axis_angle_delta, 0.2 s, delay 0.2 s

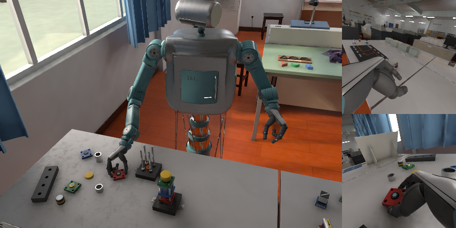R 548 -353 814, 73 36 -58, 44 -90 0, 35, tips 15 12 124, 15 81 125, 7 44 74. L 454 332 1019, 64 -45 -62, -58 -82 0, 11, tips 15 -28 124, 15 -66 125, 6 -44 74. Base. Camera 1430 86 1770, -82 -16 -55, -16 99 -4

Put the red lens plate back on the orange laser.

right position: 0.0 0.0 1.1; gripper: 1.8; thumb: 0.2 2.4 -0.4; index: 0.3 -2.6 -0.5; middle: 0.0 0.0 -0.5
left gripper: 1.2; thumb: 0.0 0.0 0.0; index: 0.0 0.0 0.0; middle: 0.0 0.0 0.0
